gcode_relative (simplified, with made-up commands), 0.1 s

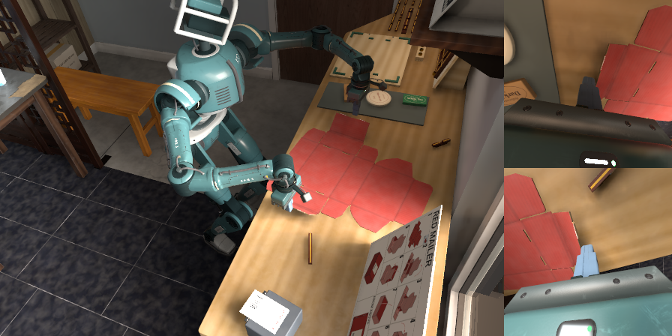R 522 -281 73, 1 8 -100, 0 -100 -8, 0. L 523 261 73, 0 -8 -100, -1 -100 8, 0. Base. Camera 955 -978 1145, -43 53 -73, 83 54 -10

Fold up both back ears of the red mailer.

T1 G91 G1 X11.2 Y14.9 Z7.4 A-1.0 B-1.4 C0.0 S0.0
T2 G91 G1 X10.7 Y-14.8 Z6.8 A1.0 B-1.4 C0.0 S0.5
